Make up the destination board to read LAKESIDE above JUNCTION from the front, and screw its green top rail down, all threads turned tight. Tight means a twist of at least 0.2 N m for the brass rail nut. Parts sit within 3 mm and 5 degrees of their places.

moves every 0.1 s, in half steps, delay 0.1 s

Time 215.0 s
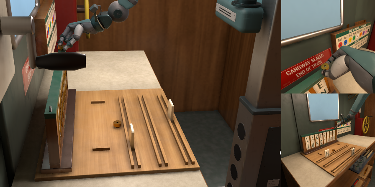C526 R430602548446564446430500571010t514529624i515563625m507544564e539504557

R497498500504496496500t503512497i502488497m500501499
R492496497531478475500t501504499i501496499m500500501
R487492496560454455500t500499500i500501500m500499501
R486490491575434451500t500497500i500504500
R487492490575420460500t500496500i500506500
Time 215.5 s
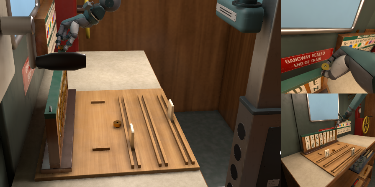C526 R430602548471586458416498554013t515527624i515564625m507544564e539503557

R493494490575414474500t500495500i500507500m500500502
R497496489571408487500t500496500m500499507
R502498484571406501500t500498500i500502500m500498507
R504500484571408512500t500506500i500495500m499500508
R509502489570412526500i500495500
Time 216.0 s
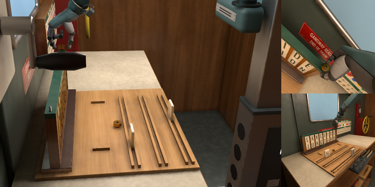C526 R429601547493598519405499470019t515522624i515570625m507543571e538508553

R513504490570418537500i500495500
R514510492573428552500t500505500i500495500
R514510494565444554500t500499500i500495500
R504502499515486513500t500503499i500497499
R491494503464532466500t501509497i501492497m500500498
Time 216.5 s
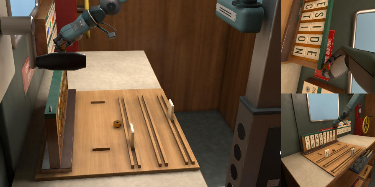C526 R430602546447571547433499426012t515527624i515565626m506544574e540502550

R484488510434564447500t502515496i502486495m500500497
R489490511428578453500t502515496
R491492511428586467500t502515496i502487496m500500497
R496496513429590479500t501515496m500500497
R498498513429592494500m500500497
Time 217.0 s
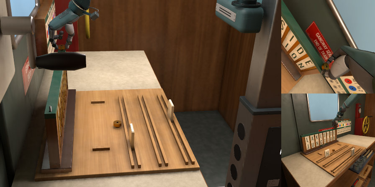C526 R429601547498600508401499485010t515529624i516564625m506544570e537509554

R504500513429592505500m500500497
R507502513428590518500
R511504511425584529500t503515496m500500497
R513508510423574544500
R513510507432558547500t502511497i501490497
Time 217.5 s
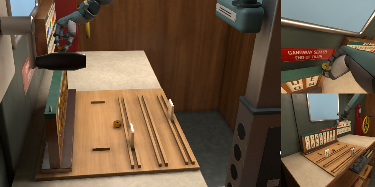C526 R430601548472587459416499554010t514529624i516564625m506544566e539503557

R503502503484514513500t501504499i501497499m500500501
R492494497540468469500t500499500i500501500
R485490493570436454500t499497500i500503500
R489492491575422460500t499496500i500505500m500500501
R493494490574414475500
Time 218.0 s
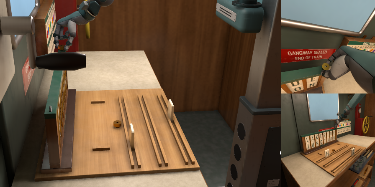C526 R429602547483593467409499542014t514526624i516566625m506544566e539504557

R496494487572408488500t499498500i500502500
R500496486571406501500t500498500i500501500m500500502
R506500486571408512500t501506500i499498501m500500507
R509504489570412526500t501506500
R511506489570418537500i499497500m500500505
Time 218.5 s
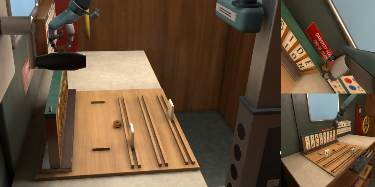C526 R429601547484594529411498455014t514527624i515568626m506544572e538506553

R514508492573426552500t501500500i500494500
R514508494565444554500i500494500
R504502499515486513500t500501500i500499500
R493494504464532466500t500507499i501494498m500500499
R484488510434564447500t501513497i502489496m500500497
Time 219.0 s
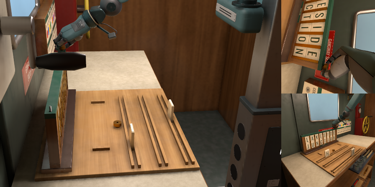C526 R430602546452575546430499428013t515527625i515565626m506544574e540502550

R487492510428578453500t501517495i502485495
R491494511428586467500m500500497
R496496513429590479500t502516495i502485495m500500497
R498498513429592494500m500500497
R503500514429592505500m500500497
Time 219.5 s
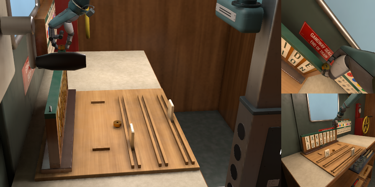C526 R429601547499600502400499493010t515529624i515564625m506544570e537509554

R507502513428590518500
R511504511425584529500i502486496m500500497
R513508510423574544500
R514510509427560552500
R511506506450536538500m500500497
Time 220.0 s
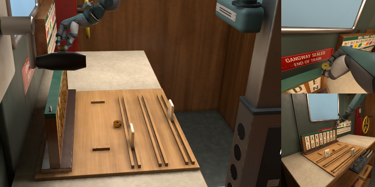C526 R430602548459578452422498563010t514529624i515564625m507544566e539503557

hold
hold
R500498500500500500500
R497498500504496496500t502512497i502489497m500501500
R492494497531478475500t501504499i501496499
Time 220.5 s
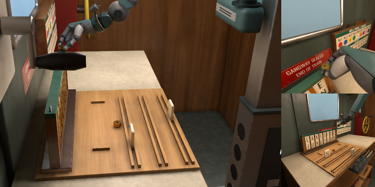C526 R430602548447566447429500571010t514529624i515564625m507544563e539504557

R487490496558454454500t500499500i500501500m500500501
R486490491575434451500t500497500i500504500m500499500
R489492491577420461500t500496500i500506500
R493494490574414475500t500495500i500506500m500499505
R497496489571410487500t500495500m500500506
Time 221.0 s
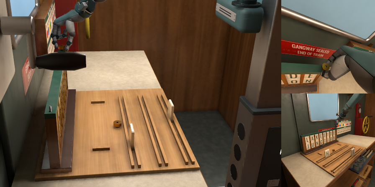C526 R429602547492597478404498527017t515524624i515568625m507544563e538505556

R502498484571406501500t500498500m500500506
R504500484571406512500t500506500i500496500m500500507
R509502489570412526500t500506500
R513504490570418537500t500505500
R514510492573426552500t500504500i500495500
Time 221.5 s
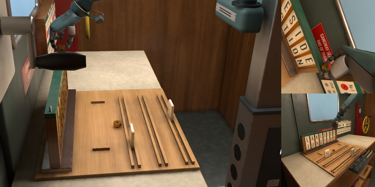C526 R430601547478592533414498449014t515526624i515568625m507543574e538506553

R514510494565444554500t500504500
R504502499515486513500t500499500i500495500
R493494504464532466500t501504499i501495499
R484488510434564447500t501510497i502490497m500500497
R489492511428578453500t501517495i502486495
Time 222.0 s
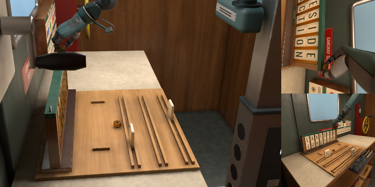C526 R430602546464584541423498436011t515527624i516565626m507543574e539503551

R491494511428586467500m500500497
R496496513429590479500t501516496i501486496m500500497
R498498513431592492500i502486496m500500497
R503500514429592505500t502516496m500500497
R507502513428590518500m500500497
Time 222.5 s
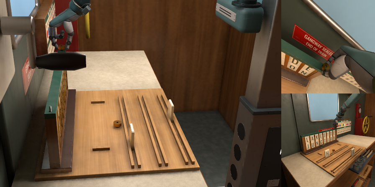C526 R429601547496599484402499518010t514529624i516564625m507543569e538507556

R511506511425584529500
R513508510423574544500m500500497
R513510507432558547500t502512497i501489497
R503502503481514513500t501504499i500496499m500500501
R492494497538468471500t500499500i500501500
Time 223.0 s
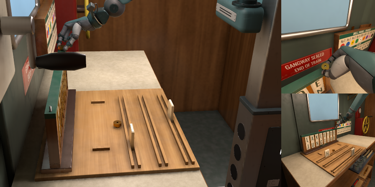C526 R430602548452571449426499568010t514529624i515564625m507543565e539503557

R486492491571436455500t499497500i500503500
R489492491575422460500t499495500i500505500
R493494490574414475500t500494500i500506500m500500502
R497496489571408487500t501495500m499501504
R500498486571406501500t501498500m499500506
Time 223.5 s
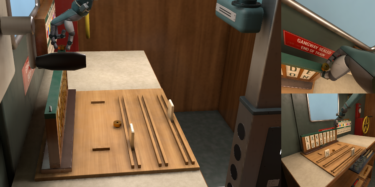C526 R429601547497599489401498512019t514522624i515570625m507543568e538507556

R504500487571408512500t501507500i500495500m500500505
R509502489570412526500t501507500i500495500
R511504489572416536500i500495500m500500502
R516508490573426552500i500495500
R514510494563444556500t500500499i500495500
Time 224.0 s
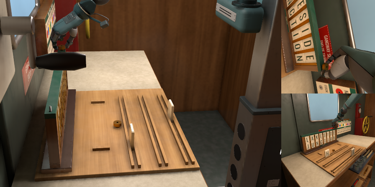C526 R430602546459580543426499432013t515527625i515566626m506543574e539503551

R504502499514486514500t500505499i500496499m500500499
R493494504464532466500t500511498i501491497m500500497
R484488510434562447500t501516496i502486495
R487490510428578453500m500500497
R490492513428586467500t501516495i502485495m500500497
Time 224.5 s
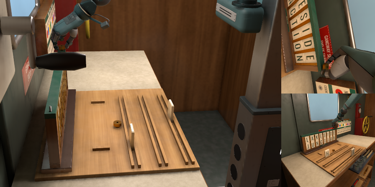C526 R430602546477591534415498448010t515528624i515564625m506543572e539504552

R494496514429590479500m500500497
R500498514431592492500m500500497
R503500514429592505500
R507502513428590518500m500500497
R511504511425584529500
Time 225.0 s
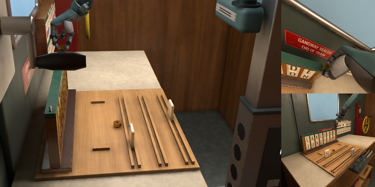C526 R430602547489596473406498534010t515529624i515563625m507543567e538505556

R513508510423574544500i502486496m500500497
R514510509426562553500
R511506506450536538500t503517495m500501498
R506502503479514515500
hold
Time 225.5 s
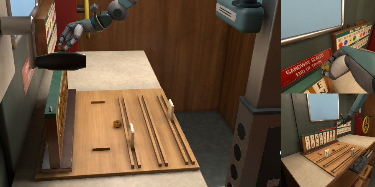C526 R430602548446565446430500571010t514529624i515564625m507544564e539504557

hold
R493496499529482478500t503512497i502489497m500501499
R487492496553460457500t501504499i501496499m500500499
R487490493566444453500t499499500i500501500m500499500
R489492491565434461500t499497500i500504500m500499501
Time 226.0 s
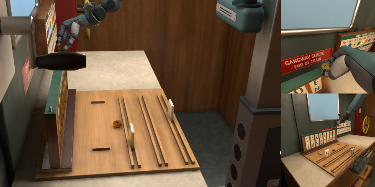C526 R430602548468584456418499558011t515528624i515564625m507545563e539503557

R492494491565428472500t499496500i500506500m500500501
R493494490561424482500t500495500i500506500m500500505
R497496489559422492500t500495500m500500506
R500500486559420501500t501498500m500500506
R504500487559420509500m500500506
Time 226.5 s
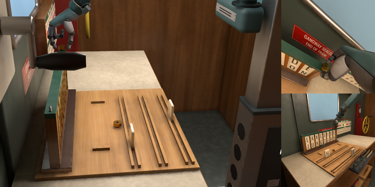C526 R429601547498600506401499488021t514522624i515571625m507544569e537509554

R509502489559422518500t501506500i500496500m500500505
R510502490561426527500t500505500
R510504490558434533500t500505500i500495500
R507502496538460524500t500504500i500495500
R503502500511488509500t500499500i500495500
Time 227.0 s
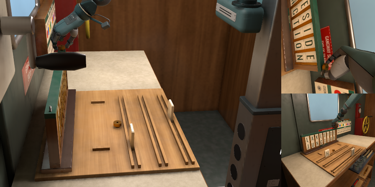C526 R430602546466585541423500436014t515526624i515567625m507544574e539504551

R497498503489512491500t500500499i500499500
R494498503475528480500t500508498i501492498m500500499
R493496504466538477500t501517496i502484495m500500497
R494496506465542478500t502522493i503479492
R497496506466544483500m500500497
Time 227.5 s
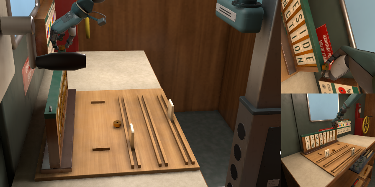C526 R429601546485594529411500454011t514528624i515563625m507544572e538507552

R497498506466544488500t504522493i504480493m500500497
R499498507466546491500m500500497
R499498507468546493500i503481493m500500497
R499498507468546495500i502480493m500500497
R501498507467546498500
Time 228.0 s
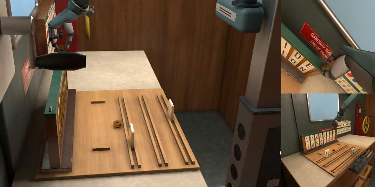C526 R429601547499600505401500489010t513529624i517563625m507544568e537510554

R501500507467546501500m500500497
R503500509467546504500
R504500507466546508500t506521494m500500497
R504502507465544510500
R506502506465542512500
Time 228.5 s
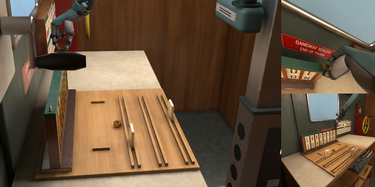C526 R430601547492597477404499529009t514529624i517563625m507544564e538507556

R506502506467538515500
R504502504477524511500
R501500501
hold
R500500500500500500500
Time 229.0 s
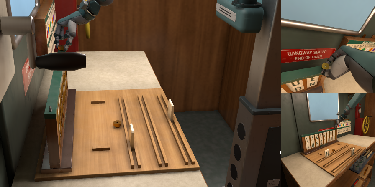C526 R430602547478590462413500550009t515529624i517563625m507544563e539503557

Rt504516495i501485495m500501500
Rt501505499i500495499
Rt500499500i500501500m500499500
Rt500497500i501503500m500499500
Rt500495500i501505500
Rt500494500i499506500m500500505
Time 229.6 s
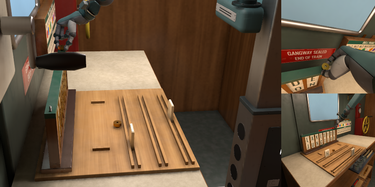C526 R430602547478590462413500550013t515527624i517566625m507544563e539503557

R500498500t500496500m500499507
Rm500499507
R500498500504494499500m499500506
R496498496528468489500m499501504
R493498490554436481500m500501503
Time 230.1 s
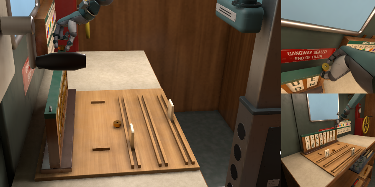C526 R430602548480591464412499547020t515522624i516571626m506543572e539504557

R493496487568416484500
R499498487569410491500m500500501
R502498487568410504500
R506500489568410515500t500505500i499495500
R509504489569414528500
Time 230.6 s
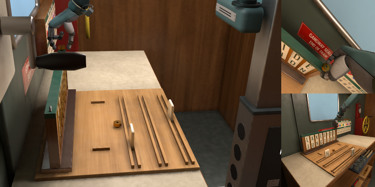C526 R429601547497599511402499481020t515522624i516572626m506543574e537509554

R511504489566424536500i500494500
R510504493544452527500t500504500i500494500
R504500499515484510500t500499500i500494500
R497498503489512491500t501503500i501495499
R496496504475528480500t501511497i502488496m500500498
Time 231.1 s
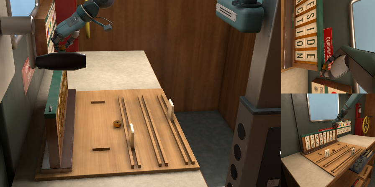C526 R430601546463583542424500434013t515526624i515565626m506543574e539503551

R494496506466538477500t502520494i503481493m500500497
R496498507465542478500t502523493i503479492m500500497
R497496506466544483500t503520494i503481493m500500497
R497496506468544487500t503512497i502488497m500500497
R497498506466544491500t503514496i502486496m500500497
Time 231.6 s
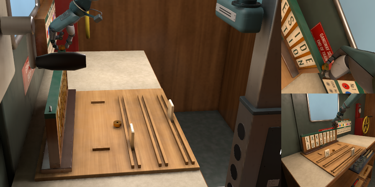C526 R429601547490596525408500461010t513528624i515563625m506544571e538508553

R500498506468546493500t504512497i502488497m500500497
R500498506468546495500t503510498i501490497m500500497
R501500507467546498500m500500497
R503500509466546502500t503511498i502489497m500500497
R503500509466546505500t503512497i502489497m500500497
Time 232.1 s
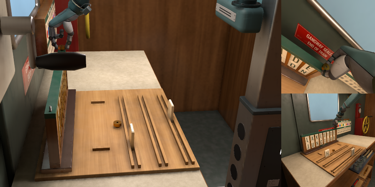C526 R429601547500600497400500501011t514528624i515563625m506544566e537509555

R504500507465546507500t503512497i502487496m500501498
R504502507465544510500t503513497
R506502506465542512500i501486496m500501499
R506502506466538514500t504514496i502485495
R504502504479524510500t505516495i503483494
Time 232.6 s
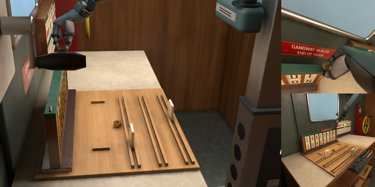C526 R430601547486594469408499540010t513529624i515563625m506545563e538505556

R503500503491510506500t505518494i503481493
R501500501499502501500t504519494i503480493
Rt504521493i503479492
Rt503516496i503484495
Rt501505499i501494499
Rt500499500i500501500
Rt500497500i500503500
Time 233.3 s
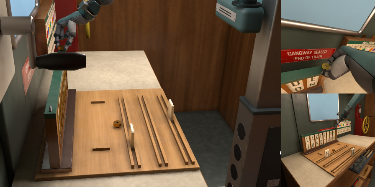C526 R430602547478590462413500550012t514528624i516564626m506545563e539503557

Rt500495500i500505500
Rt501494500i500507500m500499505
Rt501496500m500499506
Ri500503500m500500506
R499498499504494499500m500500506
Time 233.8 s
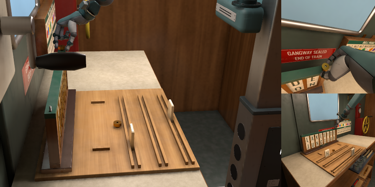C526 R430602547478590462413500550021t515522624i515571626m506544567e539503557

R496498496528468489500m500500505
R492496491554436481500m500499504
R493496487568416484500m500500502
R497498486569410491500m500500502
R504500487568408504500
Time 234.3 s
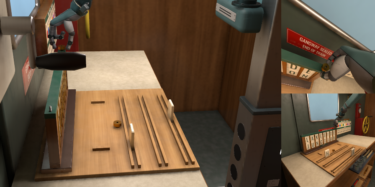C526 R429602547498600493400498506021t515522624i516572626m507544573e538508555

R506500489568410515500t500505500i500494499
R510502490569414528500
R511504489566424536500i500495500
R510504493544452527500t500504500i500497500
R504502499515484510500t500499500i500497500
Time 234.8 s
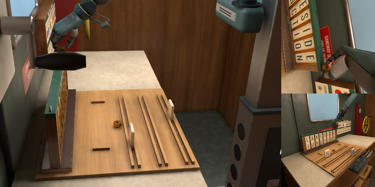C526 R430602546464584542424500435014t515526624i516567625m507544574e539503551

R497498503489512491500t500499500i499500500
R494496503475528480500t500507498i500492498m500500499
R493496504466538477500t501516496i502484495m500500497
R494496506465542478500t502522493i504479492
R496496507466544483500i503481493m500500497
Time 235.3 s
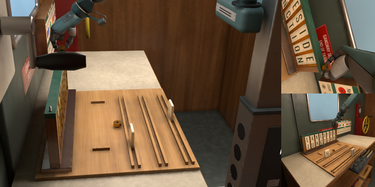C526 R429602546485594529411500454011t515528624i516563625m507544572e538507552

R497496506468544487500t503521493m500500497
R499496507466544491500m500500497
R499498507466546494500m500500497
R500498508468546495500m500500497
R501498507467546498500
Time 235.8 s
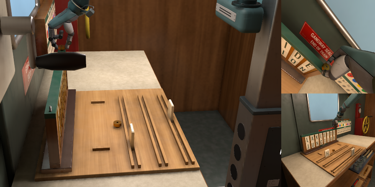C526 R429602547500600503400500493010t513529623i515563624m507544568e537510554

R501498507467546501500t505520494m500500497
R503500509466546505500
R504500507466546508500t506520494m500500497
R506500509465544510500
R507502507465542512500
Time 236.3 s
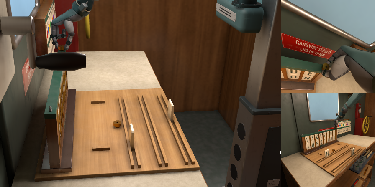C526 R429601547492597477404499529009t513529623i515563624m507544564e538507556

R507502507466538514500m500501499
R504502504479526510500
R503500503490510504500
hold
hold
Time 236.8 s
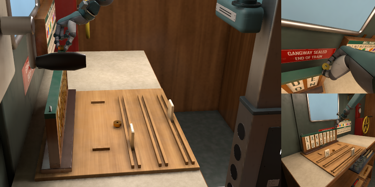C526 R430602547478590462413500550010t513529623i515563625m507545563e539503557

Rt505515496i502486496
Rt502505499i501495499
Rt500499500i500501500
Rt500497500i500503500
Rt500495500i500504500
hold
Rm500500502
Rt501498500i500502500m500499506
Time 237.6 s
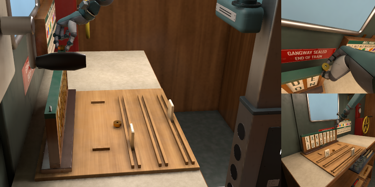C526 R430602547478590462413500550017t513524624i515568625m507545563e539503557

R500498500504494499500i500502500
R496498496528468489500t502499500i500502500m499500506
R492496491554436481500t502499501m499500506
R493496487568416484500t501499501
R497498486569410491500
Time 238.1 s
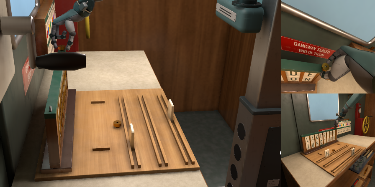C526 R429601547495598482402499522020t515522624i515571625m506544572e538506556

R503500486568408504500
R506500489568410515500t500506500i500496500m500500501
R510502490569414528500
R511504489566424536500t500506500
R510504493544452527500t500505500i499496500
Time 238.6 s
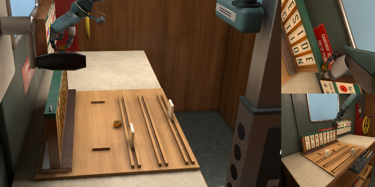C526 R430602546476591535416499446014t515527625i516568625m506543574e538506552

R504502499515484510500t500500499i500496500
R496498501489512491500i500496500
R493496504473528481500t500506498i501496499
R493496504466538477500t501516497i502489497m500500497
R494496506465542478500t502524493i503482494
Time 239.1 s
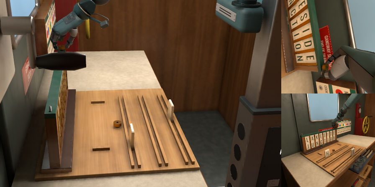C526 R430602546475590536417499444012t515527624i516565625m506544574e539504552

R494496506466542483500t502524492i502482493m500500497
R494498506468544487500i502481493m500500497
R497498506466546491500t504523492m500500497
R499496507466546494500t506523493m500500497
R498498510468546495500t508523493m500500497
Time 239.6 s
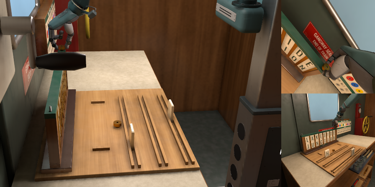C526 R429602546497599511402499480009t511530624i516563624m506544569e537509554

R500498508467546498500
R501498510467546501500t510523492m500500497
R501500510465546504500
R504500510465546507500t511523492m500500497
R506502509465546510500
